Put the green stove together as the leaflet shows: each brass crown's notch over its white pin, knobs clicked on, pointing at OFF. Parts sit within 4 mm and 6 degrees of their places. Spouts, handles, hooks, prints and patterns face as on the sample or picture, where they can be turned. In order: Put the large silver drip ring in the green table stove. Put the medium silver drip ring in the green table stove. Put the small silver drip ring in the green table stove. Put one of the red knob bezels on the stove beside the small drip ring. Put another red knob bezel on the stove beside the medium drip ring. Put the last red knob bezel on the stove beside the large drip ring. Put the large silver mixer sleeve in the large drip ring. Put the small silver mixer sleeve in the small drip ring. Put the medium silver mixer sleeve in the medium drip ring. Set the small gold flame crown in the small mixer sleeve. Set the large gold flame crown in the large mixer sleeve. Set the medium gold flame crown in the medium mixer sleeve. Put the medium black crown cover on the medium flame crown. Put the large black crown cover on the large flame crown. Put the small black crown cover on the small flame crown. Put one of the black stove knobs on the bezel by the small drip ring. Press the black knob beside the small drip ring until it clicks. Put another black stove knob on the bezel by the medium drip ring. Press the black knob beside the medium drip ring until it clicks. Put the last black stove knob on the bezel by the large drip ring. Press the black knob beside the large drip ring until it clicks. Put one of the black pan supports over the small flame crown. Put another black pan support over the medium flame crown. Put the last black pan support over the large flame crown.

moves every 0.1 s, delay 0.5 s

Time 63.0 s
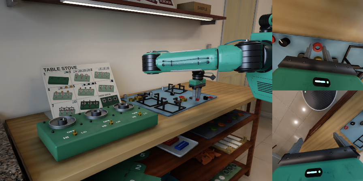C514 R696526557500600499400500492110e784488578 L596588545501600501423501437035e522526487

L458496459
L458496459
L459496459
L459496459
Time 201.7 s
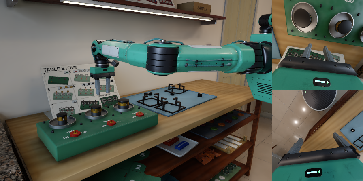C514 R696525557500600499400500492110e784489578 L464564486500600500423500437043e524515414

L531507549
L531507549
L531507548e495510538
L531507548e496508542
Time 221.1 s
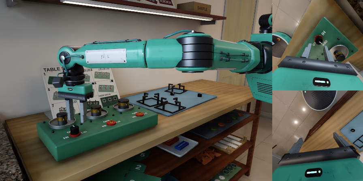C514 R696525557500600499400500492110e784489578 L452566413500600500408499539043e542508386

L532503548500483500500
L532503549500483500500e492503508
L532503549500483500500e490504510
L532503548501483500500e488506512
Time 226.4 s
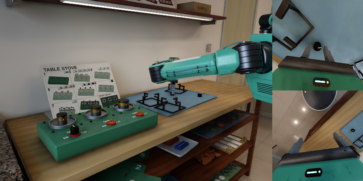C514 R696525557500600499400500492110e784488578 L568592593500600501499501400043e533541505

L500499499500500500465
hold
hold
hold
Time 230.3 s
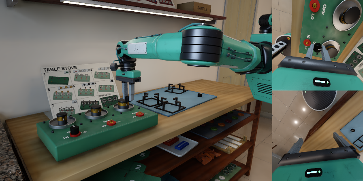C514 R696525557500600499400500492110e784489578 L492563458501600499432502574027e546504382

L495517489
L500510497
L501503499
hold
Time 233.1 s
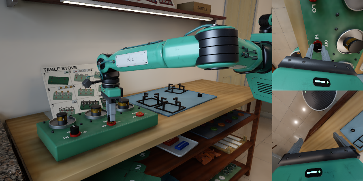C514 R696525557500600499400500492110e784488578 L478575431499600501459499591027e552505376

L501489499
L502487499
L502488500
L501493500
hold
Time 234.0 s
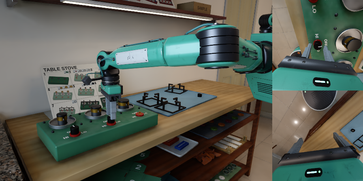C514 R696525557500600499400500492110e784488578 L478572431499600501459499591043e553505376

hold
L501500500
L502507500e499506500
L502514499
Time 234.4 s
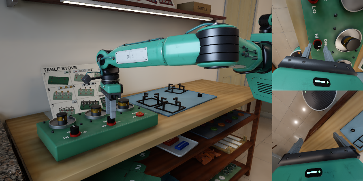C514 R696525557500600499400500492110e784488578 L478571431500600501459499591043e553504376

L501519499
L501525499
L501525499
L501524499
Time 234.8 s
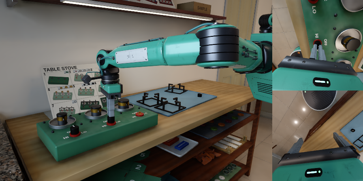C514 R696525557500600499400500492110e784488578 L478572431500600501459499591007e553504376

L496503498500500499500
hold
L497504499
hold
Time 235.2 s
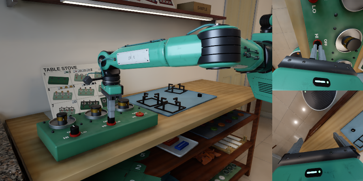C514 R697526557500600499400500492110e784488578 L478572432498600501459498591007e552506376

hold
L501503499
L500502499
L500501499
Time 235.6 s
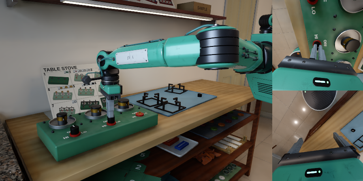C514 R696526557500600499400500492110e784489578 L477572431498600501459498591007e553506376

L500500499
L501499499
L501498499
L501496499500500501536
L502495499500500500500
L504496499499501499500
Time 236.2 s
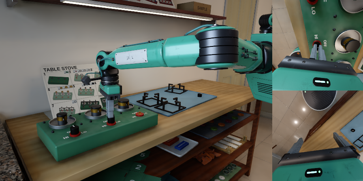C514 R696525557500600499400500492110e784489578 L477572431499600501459499591007e552505376

L504502499
L503510499
L502512499
L501510500
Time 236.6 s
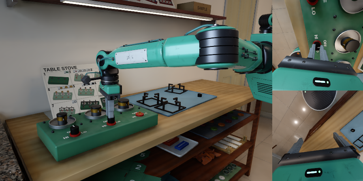C514 R696525557500600499400500492110e784489578 L477572431498600501459498591028e553505376

L501505500
hold
hold
L501499499500500500460
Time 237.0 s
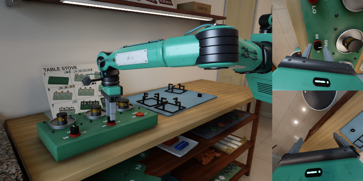C514 R696525557500600499400500492110e784489578 L478574431499600500460500591043e553505376

L501499500500500500460
L501499500500500500467
hold
hold
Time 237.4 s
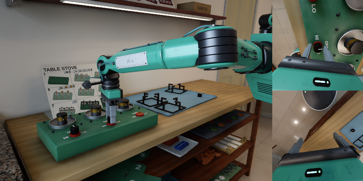C514 R696525557500600499400500492110e784489578 L478576431499600500460500591043e552505376

L501498499
L501496499
hold
hold
L501497499500502500500
L501499499500503500516
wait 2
L501499500500501500500
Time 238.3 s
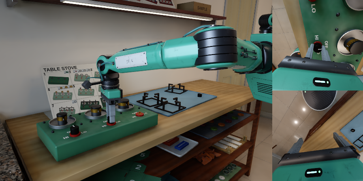C514 R696525557500600499400500492110e784489578 L477576431500600500460500591027e552505376

hold
hold
hold
L502490499
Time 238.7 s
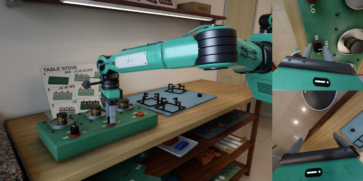C514 R696525557500600499400500492110e784489578 L477576431500600500462500592043e552505376

L503481501
L510471510
L519468520
L529474531500501501500e503497498
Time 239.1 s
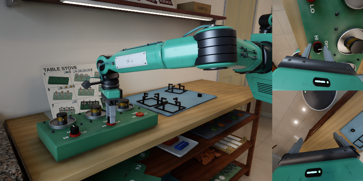C514 R696525557500600499400500492110e784489578 L477576431500600500463500593043e552505377

L536484539500503500500e500502499
L539493543501504500500
L540499544501505500500
L541503544500505500500
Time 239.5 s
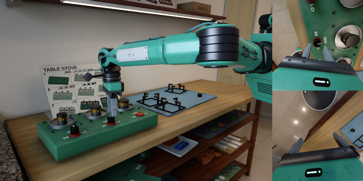C514 R696525556500600499400500492110e784489578 L480568434500600500463500593043e553504376

L540504543500505499500
L540506544500505499500e481506516
L540506544501505500500e480507518
L540505544501506500500e477508522
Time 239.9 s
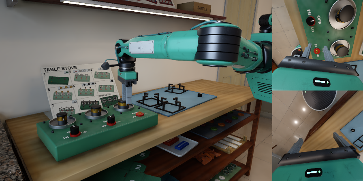C514 R696525557500600499400500492110e784488578 L494563450499600500466499594043e553504376

L540505543500506500500e474508527
L540505544500505500500e471510533
L540506543501505499500e472512535
L540505543501505499500
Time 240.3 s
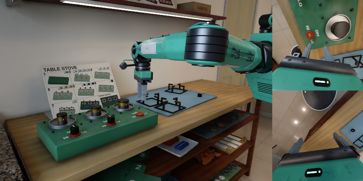C514 R696525557500600499400500492110e784488578 L511565468499600500473500596043e547504381

L541506543500506500500
L539505543500506500500
L539506543500505500500
L540505544501505500500
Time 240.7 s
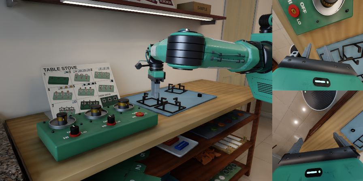C514 R696525557500600499400500492110e784488578 L527567487499600500481500598043e537507392

L541505544501505500500e480519566
L540505543500505500500e485517568
L539505544500506500500
L539506543500506500500
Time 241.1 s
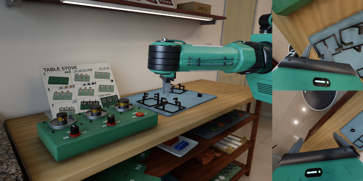C514 R696525557500600499400500492110e784489578 L544570504499600500489500599043e525514410

L540506543501505500500
L540506542501505500500
L540505543501506500500
L539505543501506500500
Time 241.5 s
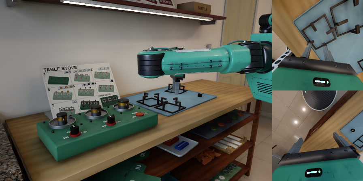C514 R696525557500600499400500492110e784488578 L560573523499600500496500600043e517521437

L540505544501505500500
L539506543500505500500e523508559
L539506543500505500500e526506556
L539507543501505500500e529506553
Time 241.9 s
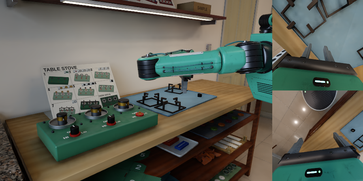C514 R696525557500600499400500492110e784488578 L577575541499600500504500600043e517529466

L539508542501504500500e531507549
L537511541501503500500e533507545
L534512537501502500500
L525513526
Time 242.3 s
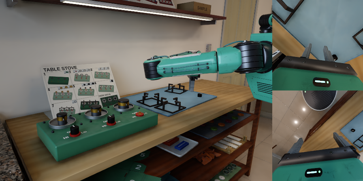C514 R696525557500600499400500492110e784488578 L593578559499600500512500599043e525534492

L514512515
L505508506
hold
hold
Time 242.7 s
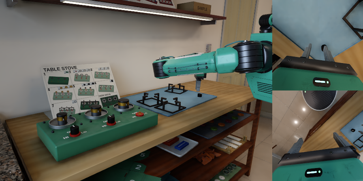C514 R696525557500600499400500492110e784488578 L609582577499600500517500599043e538536513

hold
hold
hold
L499499499
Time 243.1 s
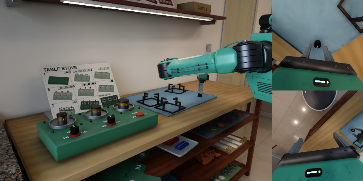C514 R696525557500600499400500492110e784488578 L615587583499600501518500598043e546539521

L498499498
hold
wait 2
L501504499500501499500
L501509500500501498500
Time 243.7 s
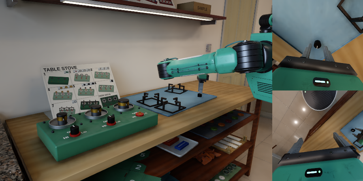C514 R696525557500600499400500492110e784488578 L615587583499600501518499598043e545539521

L500513500
L500513499
L500511498
L500506499
L500502499
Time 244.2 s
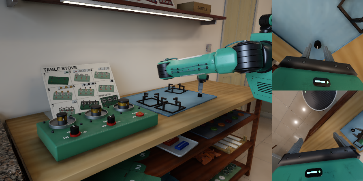C514 R696525557500600499400500492110e784488578 L615587583500600501518499598043e545539520

hold
L500499499500500500460
L500499499500500500460
L500499499500500500471
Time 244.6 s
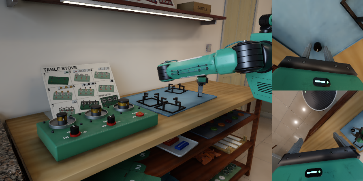C514 R696525557500600499400500492110e784488578 L615593583501600501518499598043e545542520

hold
hold
hold
L497492497
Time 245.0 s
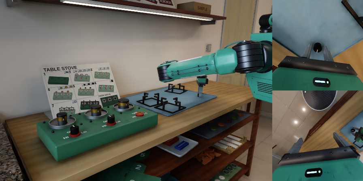C514 R696525557500600499400500492110e784488578 L615593583501600501518499598029e545543520

L494484492
L485478481500497500500
L476477470500493500500
L468479461500487500500
L465484457500481500500e469491458
L463488455499476500500e469491453
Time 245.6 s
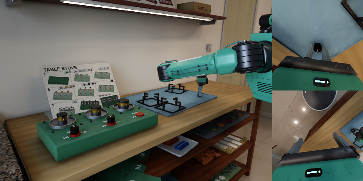C514 R696526557500600499400500492110e784488578 L614591583501600501518499598028e545542519

L464490455499474500500
L463492454499473500500
L463493454500472500500
L463493455499472500500
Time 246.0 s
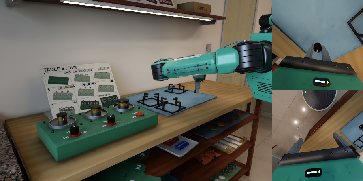C514 R696525557500600499400500492110e784488578 L604583570501600502505498600028e536539510

L464493456499472500500
L464493455499473500500
L464493455500473500500
L464493455500473501500
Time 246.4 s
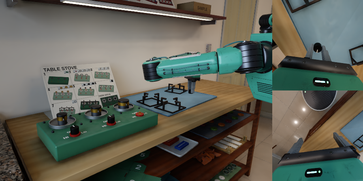C514 R696525557500600499400500492110e784488578 L588579552500600501468499595028e524535488

L463493455500472501500
L464492455500473500500
L464492455500473500500
L464493455499472500500
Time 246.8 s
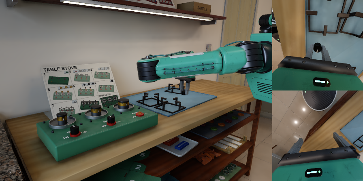C514 R696525557500600499400500492110e784488578 L573577534500600501434499575028e517531462

L464493456499473500500
L464493456500473500500e526478443
L464493455500472500500e530479446
L464492455500472501500e531481453
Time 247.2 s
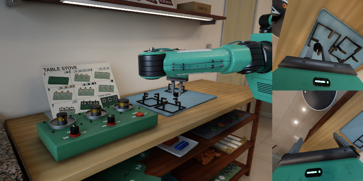C514 R696525557500600499400500492110e784488578 L557574515500600502410499544028e518522433

L465493455499473501500e531482458
L464492456500473501500e531485463
L464494455500473500500e530487469
L465494456500474500500e528489473
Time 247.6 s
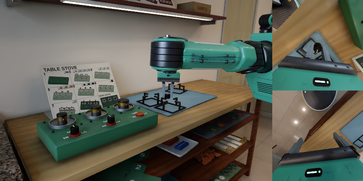C514 R696525557500600499400500492110e784488578 L542571497500600501400500505028e527511407

L465496456499476500500e524492478
L466500457499481501500
L469504461500487501500
L478508472
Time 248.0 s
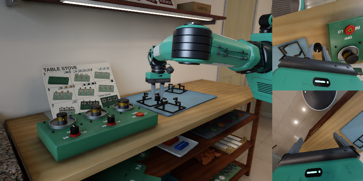C514 R696525557500600499400500492110e784488578 L526569479499600501406499466028e540503388

L487510483500498500500
L496507493
hold
hold
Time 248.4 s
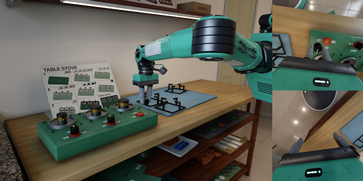C514 R696525557500600499400500492110e784488578 L511568461499600500421499439028e551500378

hold
hold
hold
hold
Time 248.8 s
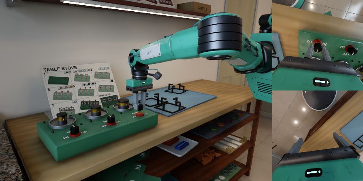C514 R696525557500600499400500492110e784488578 L506572455499600500423500436028e554499376

L502499501
hold
L502498500
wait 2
L501502499500499500500
L501504499
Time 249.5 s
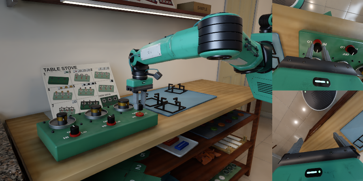C514 R696525557500600499400500492110e784488578 L506572455499600500423499436028e554499376

L501504499500499500500
L501502500
L501502500
L501503500
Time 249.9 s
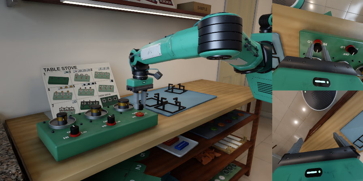C514 R696525557500600499400500492110e784488578 L506572455499600500423499436028e554498376

hold
hold
hold
L502502499
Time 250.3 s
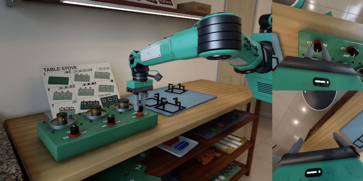C514 R696525557500600499400500492110e784488578 L506574455499600500424500435028e554498377

L502504499500500500515
L501504499
hold
L501499500
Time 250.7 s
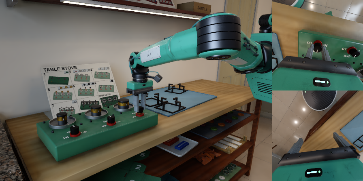C514 R696525557500600499400500492110e784488578 L506575455499600500424500435028e553499377

L501497500
L501493500
L501489499
L501488499e501503499
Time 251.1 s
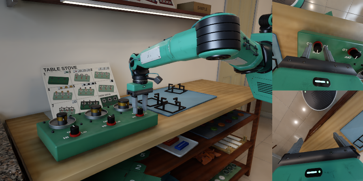C514 R696525557500600499400500492110e784488578 L506576455500600500424500435043e553499377

L501489499
L501492500
hold
hold
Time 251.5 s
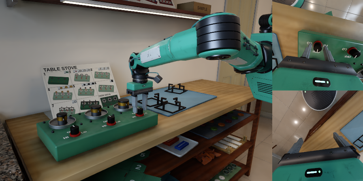C514 R696525557500600499400500492110e784488578 L506575455499600500424500435043e553498377

L501499499500500500465
hold
hold
L501499500
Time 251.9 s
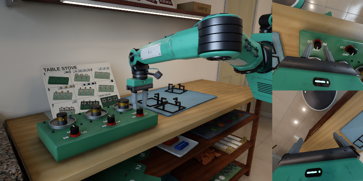C514 R696525557500600499400500492110e784488578 L506571455500600500424500435043e554499376

L501501500
L501507500
L501514499
L502518499
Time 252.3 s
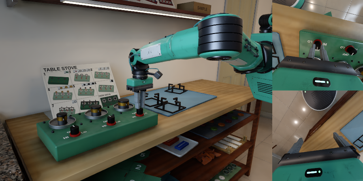C514 R696525557500600499400500492110e784488578 L506571455500600500424500435008e554499376

L501523499
L501524499
L501523499500500498500
L501516499
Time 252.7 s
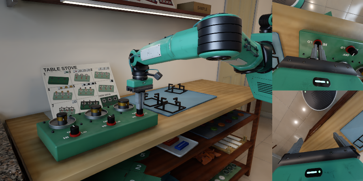C514 R696525557500600499400500492110e784488578 L506572455499600500424500435006e554499376

L501508499
L501501499
L501496499500500499537
L501495499
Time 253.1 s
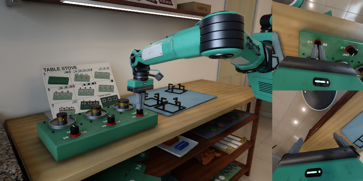C514 R697526557500600499400500492110e784488578 L506573455498600501424498435006e553498377

L502495499e500501500
Le500503499
L501499500
L500506499
